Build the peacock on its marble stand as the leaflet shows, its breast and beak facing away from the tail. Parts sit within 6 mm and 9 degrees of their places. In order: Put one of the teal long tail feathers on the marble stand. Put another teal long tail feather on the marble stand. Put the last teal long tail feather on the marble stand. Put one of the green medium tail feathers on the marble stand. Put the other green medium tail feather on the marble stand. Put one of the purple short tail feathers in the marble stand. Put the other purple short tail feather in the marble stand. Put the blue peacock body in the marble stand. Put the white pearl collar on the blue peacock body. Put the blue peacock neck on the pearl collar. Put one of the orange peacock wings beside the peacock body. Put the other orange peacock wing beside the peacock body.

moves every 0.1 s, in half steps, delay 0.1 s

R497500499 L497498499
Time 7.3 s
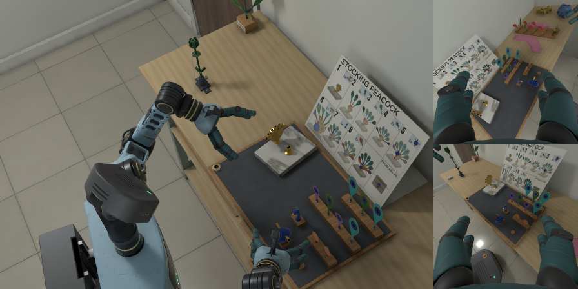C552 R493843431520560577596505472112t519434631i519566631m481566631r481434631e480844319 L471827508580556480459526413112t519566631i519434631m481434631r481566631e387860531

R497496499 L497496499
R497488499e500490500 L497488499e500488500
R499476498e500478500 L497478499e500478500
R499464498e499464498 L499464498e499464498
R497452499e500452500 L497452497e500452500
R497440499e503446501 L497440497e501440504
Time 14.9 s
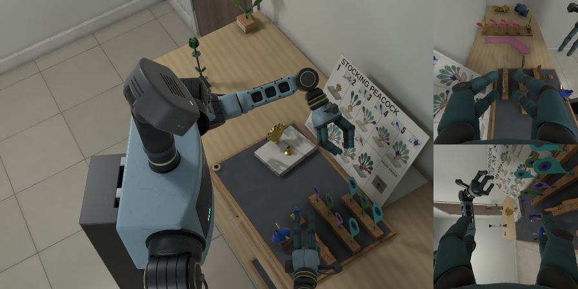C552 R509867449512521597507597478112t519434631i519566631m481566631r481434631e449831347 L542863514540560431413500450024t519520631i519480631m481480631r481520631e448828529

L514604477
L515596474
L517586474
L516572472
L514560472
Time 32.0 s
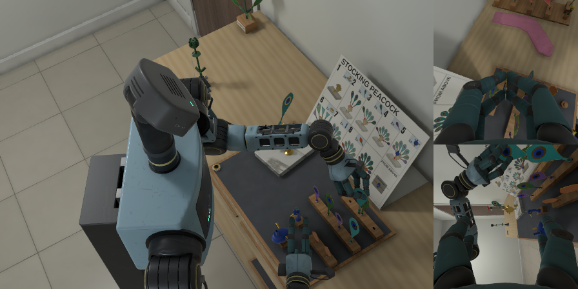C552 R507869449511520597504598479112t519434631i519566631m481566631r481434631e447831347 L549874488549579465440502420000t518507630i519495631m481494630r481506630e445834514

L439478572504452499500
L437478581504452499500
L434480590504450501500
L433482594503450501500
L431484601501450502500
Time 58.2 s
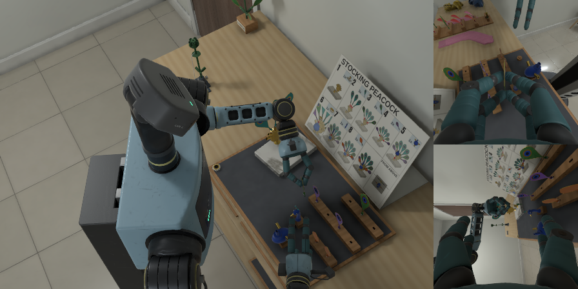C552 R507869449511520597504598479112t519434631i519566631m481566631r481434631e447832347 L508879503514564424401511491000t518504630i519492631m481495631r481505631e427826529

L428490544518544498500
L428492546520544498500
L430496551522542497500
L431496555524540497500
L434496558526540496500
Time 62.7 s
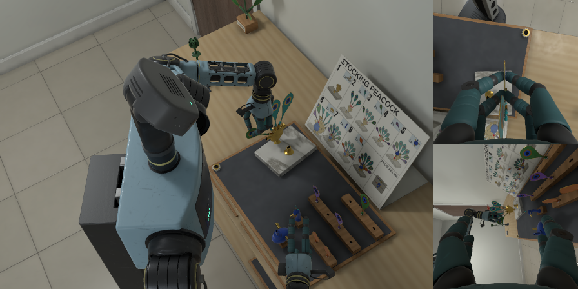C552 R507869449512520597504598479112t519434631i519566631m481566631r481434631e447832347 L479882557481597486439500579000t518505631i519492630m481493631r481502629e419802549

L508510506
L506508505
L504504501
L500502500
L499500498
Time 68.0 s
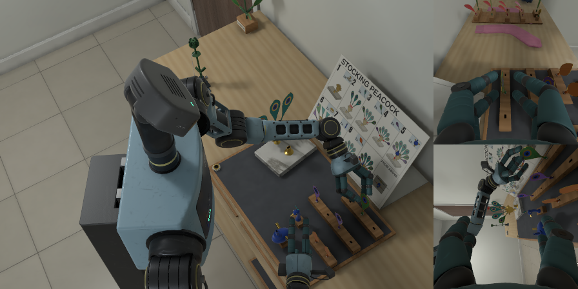C552 R507869449512520597504598479112t519434631i519566631m481566631r481434631e447832347 L554894494539561431413499450024t518520631i519480631m481480631r481520631e464830516

L500508494
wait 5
L498498501
hold
hold
L498498501t500496500i500504500m500505500r500496500
L499498503
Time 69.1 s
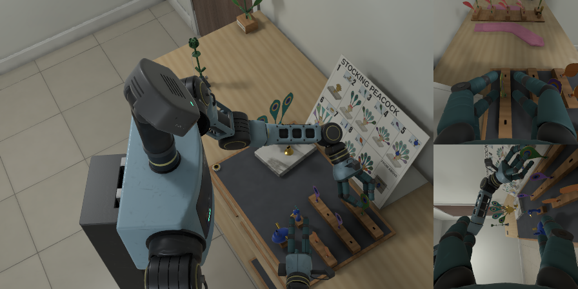C552 R507869449511520597504598479112t519434631i519566631m481566631r481434631e447832347 L555896493540561431413500450024t518520631i519480631m481480631r481520631e465830515

Lt500496500i500504500m500505500r500496500
L498498501499500498500t500496500i500504500m500505500r500496500
Lt500496500i500504500m500505500r500496500
Lt500496500i500504500m500505500r500496500
Lt500496500i500504500m500505500r500496500
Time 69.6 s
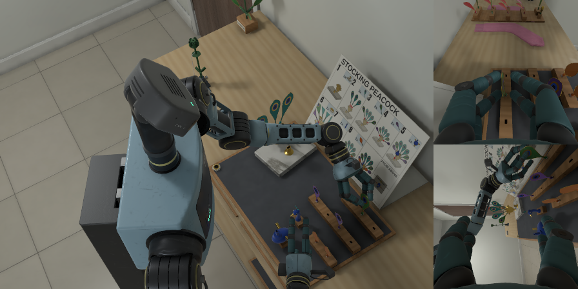C552 R507869449511520597504598479112t519434631i519566631m481566631r481434631e447832347 L555896493540561431413500450012t518514631i519486631m481487631r481514631e465830515

Lt500496500i500504500m500505500r500496500
Lt500496500i500504500m500505500r500496500
Lt500495500i500504500m500505500r500496500
Lt500495500i500504500r500496500
Li500504500m500501499r500501500
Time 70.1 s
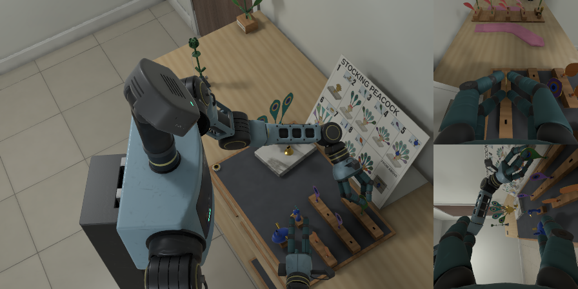C552 R507869449511520597504598479112t519434631i519566631m481566631r481434631e447832347 L555896493540561431413500450001t518508631i519491631m481493632r481509631e465830515

Lt501500500i500501500m500503499r500499500
Lt500496498i500507497m500509496r500493497
L497494499t500492496i500512494m500514494r500486494
L497484499t500489495i500515492m500517492r500483492
L497470499t500490495
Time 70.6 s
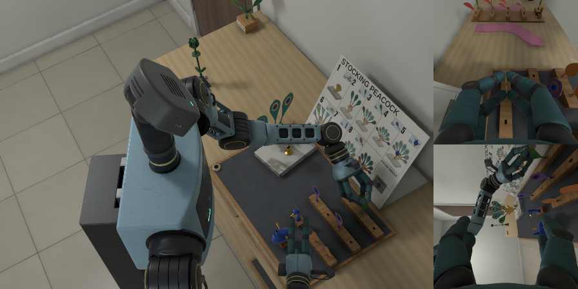C552 R507869449511520597504598479112t519434631i519566631m481566631r481434631e447832347 L555895493540561431413500450000t518506631i519493631m481495631r481508631e464831515

L497458499r500484492
L497454503501498502500
L493460513501494504500
L489466526500488506500
L486468542500482508500
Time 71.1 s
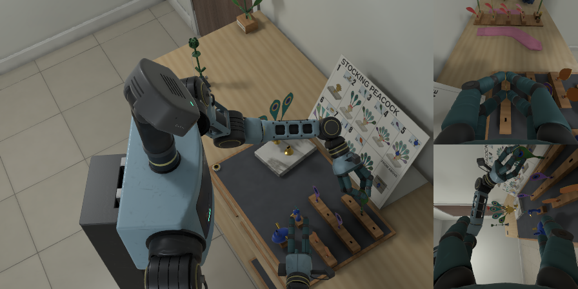C552 R507869449511520597504598479112t519434631i519566631m481566631r481434631e447832347 L555888494540562433414500448000t518505630i519493630m481495631r481508631e459831518

L483468553502474512500
L482468564503468516500
L480468571503464518500
L481470573504462520500
L480470577505460522500
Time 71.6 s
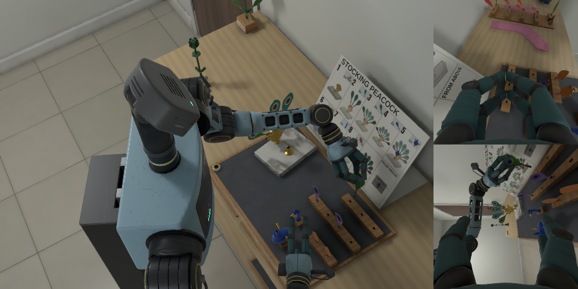C552 R507869449511520597504598479112t519434631i519566631m481566631r481434631e447832347 L552881507547567443427493432000t518505630i519493630m481495631r481508631e451830524

L481470579507458521500
L480472584507458521500
L480472588507458521500
L478472591507458521500
L476474591507460521500
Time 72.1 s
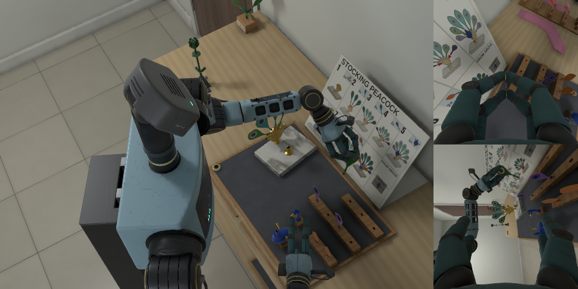C552 R507869449511520597504598479112t519434631i519566631m481566631r481434631e447832347 L548876525550577460452486413000t518505630i519493630m481495631r481508631e446827530

L475474594505460522500
L474476596505460522500
L471480595505458523500
L471482595505458523500
L469484594505458523500
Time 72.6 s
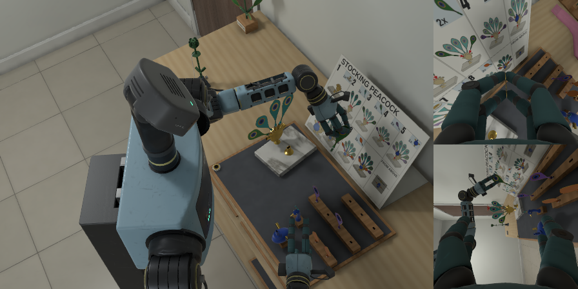C552 R507869449511520597504598479112t519434631i519566631m481566631r481434631e447832347 L543872545546586478482484403000t518505630i519493630m481495631r481508631e445824535

L466486592503460524500
L462488587503460522500
L461492583503458522500
L460494580503458522500
L459498576503458522500
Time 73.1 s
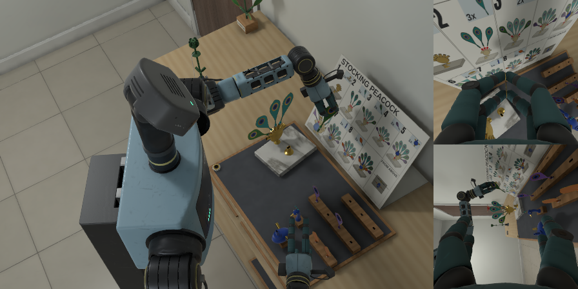C552 R507869449511520597504598479112t519434631i519566631m481566631r481434631e447832347 L536870565536593492514486402000t518505630i519493630m481495631r481508631e446820539

L455500571503458524500
L453504565503458524500
L449508558503460522500
L445514553502462520500
L443518545504466520500
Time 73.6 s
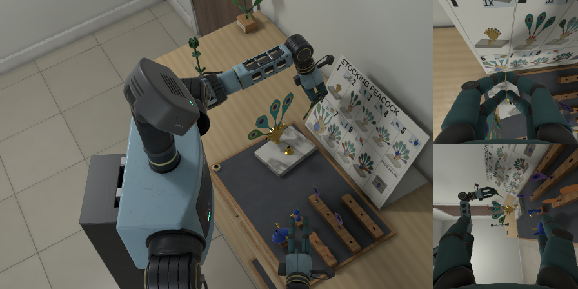C552 R507869449512520597504598479112t519434631i519566631m481566631r481434631e447832347 L527871580521598502544492411000t518505630i519493630m481495631r481508631e448817542

L442524535503470518500
L446526521504476513500
L454526508502484508500
L468522498r501483491e480502498
L482512495
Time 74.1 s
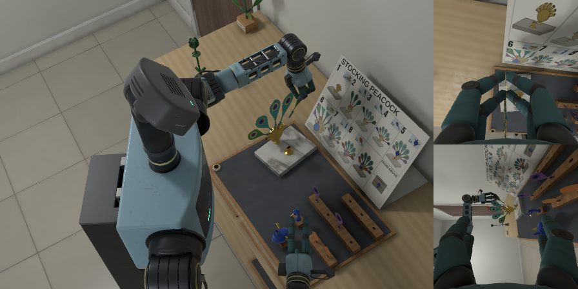C552 R507869449511520597504598479112t519434631i519566631m481566631r481434631e447831347 L516876586511599506560499420000t518505630i519493630m481495631r481508631e445818542

hold
hold
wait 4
L497498497
hold
L499498496
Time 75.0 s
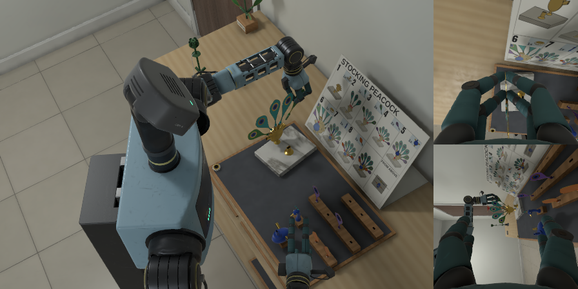C552 R507869449511520597504598479112t519434631i519566631m481566631r481434631e447831347 L515878586510599507560499420000t518505630i519493630m481495631r481508631e444817542

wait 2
L496498493
L493500490499502503500
L490504488
L489506491
L489506493500502500500
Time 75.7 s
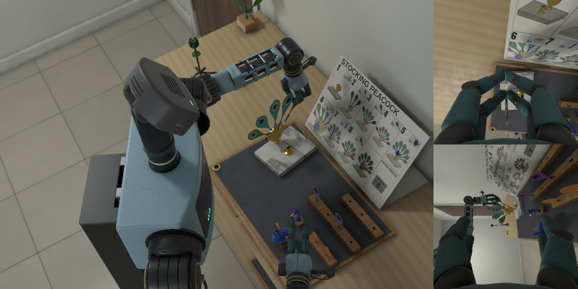C552 R507869449511520597504598479112t519434631i519566631m481566631r481434631e447831347 L514878584509599506560499420000t518505630i519493630m481495631r481508631e443818542

L491506492
L491506492
L491506492
L491508492
L491508490
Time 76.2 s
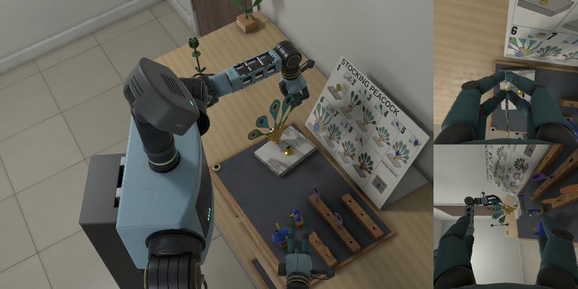C552 R507869449511520597504598479112t519434631i519566631m481566631r481434631e447831347 L512880583509599506559499419000t518505630i519493630m481495631r481508631e441818541

L491508490
L489508491
L489508493
L492506494
hold
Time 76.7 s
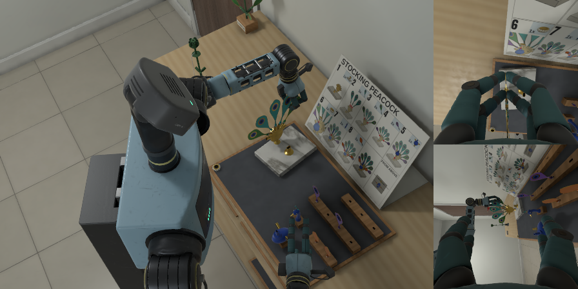C552 R507869449511520597504598479112t519434631i519566631m481566631r481434631e447831347 L511882582509599506559499419000t518505630i519493630m481495631r481508631e440819540

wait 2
L497498497t500494497i501510495m501512494r501487494
Lt500498499i500503498m500504498r500496498
Lt500501500i500499500m500499500r500501500
Lt500503500i500497500m500497500r500503500
Lt500505500i500495500m500495500r500505500
Lt500514500i500486500m500484499r500513500
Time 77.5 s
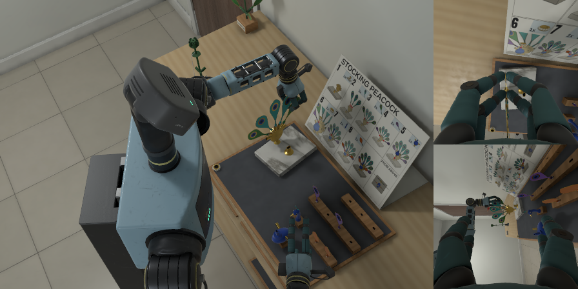C552 R507869449511520597504598479112t519434631i519566631m481566631r481434631e447831347 L511882582509599506559499419001t518508631i519491630m481493632r481510631e440819540

Lt500512500i500489500m500486499r500510500
Li500493501m500490500
Lr500502500
hold
hold
hold
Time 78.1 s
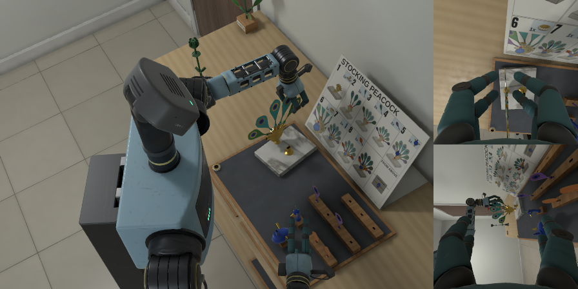C552 R507869449511520597504598479112t519434631i519566631m481566631r481434631e447831347 L511882582509599506559499419024t518520631i519480631m481479631r481520631e440819540

L499494498
L497482497m500501500
L497466497
L494444494
L491424490
L486402483499504496500
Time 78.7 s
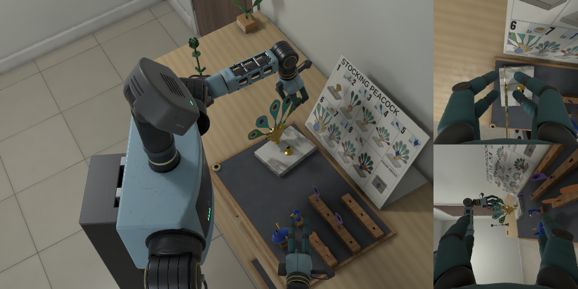C552 R507869449511520597504598479112t519434631i519566631m481566631r481434631e447831347 L510875581510599506559499419024t518520631i519480631m481480631r481520631e437818541

L483390472498508492500
L482392457495518485500
L483404447493528479500
L488426441492534475500e453504483
L492446442492536473500
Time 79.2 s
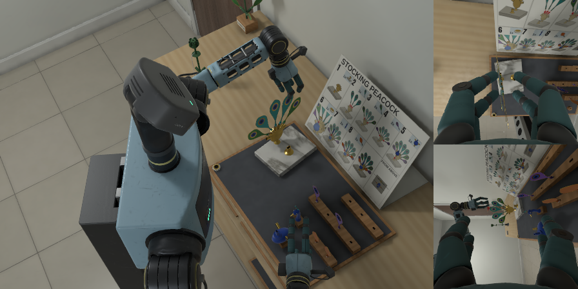C552 R507869449511520597504598479112t519434631i519566631m481566631r481434631e447831347 L507854573521598501547491412024t518521631i519480631m481480631r481520631e429818539

L496466440492538473500
L500478441490540474500
L504488438490540474500
L509494436490540474500
L513502433492540473500
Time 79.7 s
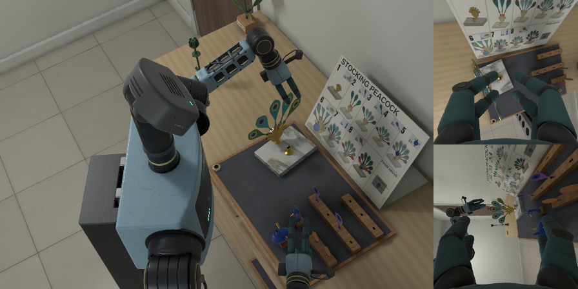C552 R507869449511520597504598479112t519434631i519566631m481566631r481434631e447831347 L508849560538592487518479404024t518521631i519480631m481480631r481520631e422821534

L516508430492542475500
L519514427492540473500
L520518424494540473500
L523524421493538471500
L525528419495536470500
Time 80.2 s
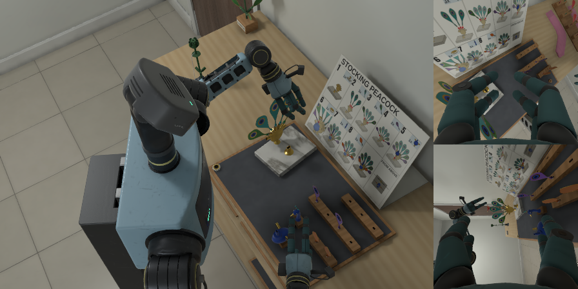C552 R507869449511520597504598479112t519434631i519566631m481566631r481434631e447831347 L513853545548583470486473405024t518521631i519480631m481480631r481520631e420824527

L527532418494536468500
L529536418494534466500
L530540415491534465500
L530544415491532465500
L532546416491530465500
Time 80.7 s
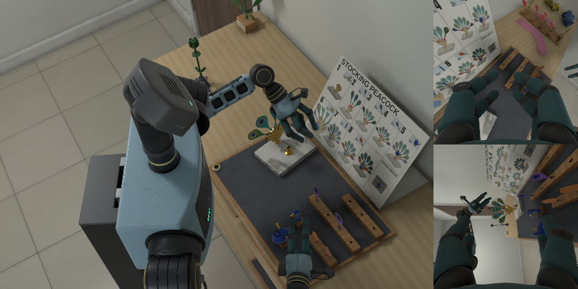C552 R507869449512520597504598479112t519434631i519566631m481566631r481434631e447831347 L519860528556568453456475413024t518521631i519480631m481480631r481520631e420829519

L532548416491530463500
L531548419491530463500
L530550421489530464500
L530550421489530464500
L530552423489530466500
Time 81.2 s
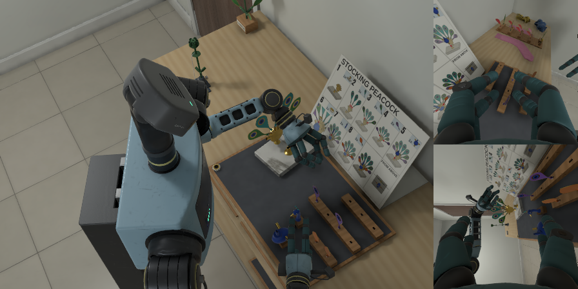C552 R507869449512520597504598479112t519434631i519566631m481566631r481434631e447831347 L526870510559548435433483427024t518521631i519480631m481480631r481520631e426833512

L530554421489530466500
L531558419490532468500
L532562415492530469500
L531564411494528473500
L529562418496520480500
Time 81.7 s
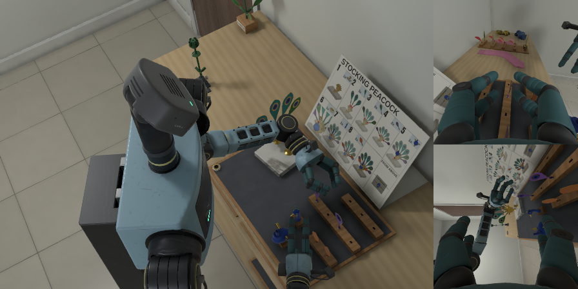C552 R507869449512520597504598479112t519434631i519566631m481566631r481434631e447831347 L532882493552530420417496445024t518521631i519480631m481480631r481520631e440836508

L523556428498514488500
L518546444
L515536460
L509522476
hold
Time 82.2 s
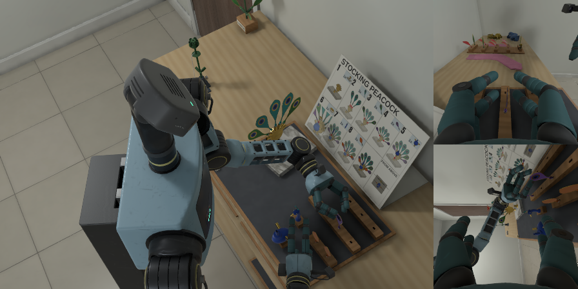C552 R507869449512520597504598479112t519434631i519566631m481566631r481434631e447831347 L537892481548526416413500450024t518521631i519480631m481480631r481520631e450837504

hold
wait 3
L498498501499500498500
hold
L499500503
hold
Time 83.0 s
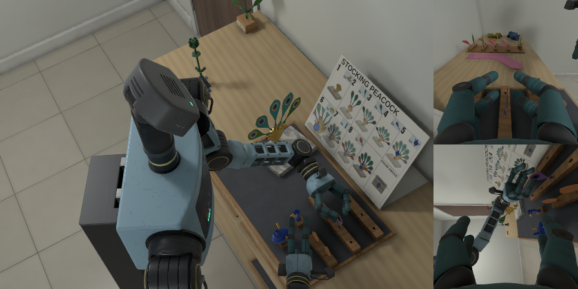C552 R507869449511520597504598479112t519434631i519566631m481566631r481434631e447831347 L537892481548526416413500450024t518521631i519480631m481480631r481520631e450836504

hold
hold
L499498498t500496501i500506500m500506500r500495500
hold
Lt500496501i500506500r500495500
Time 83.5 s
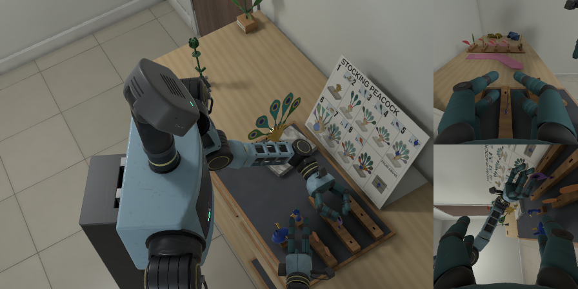C552 R507869449511520597504598479112t519434631i519566631m481566631r481434631e447831347 L537892481548526416413500450018t518518631i519484632m481484631r481517631e451836504

Lt500494500i500506500m500506500r500495500
Lt500494500i500506500m500506500r500495500
Lt500494500i500506500m500506500r500495500
Lt500494500i500506500m500506500r500495500
Lt500494500i500506500m500506500r500495500
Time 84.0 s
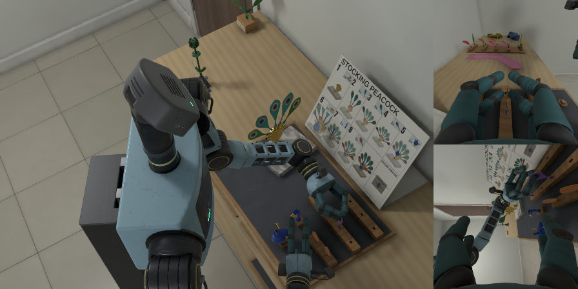C552 R507869449511520597504598479112t519434631i519566631m481566631r481434631e447831347 L537892481548526416413500450002t518510632i519491632m481491631r481511631e451836504

Lt500494500r500495500
Lt500498499i500502499m500502499r500498499
Lt500496498i500506497m500505497r500495497
hold
Lt500497498
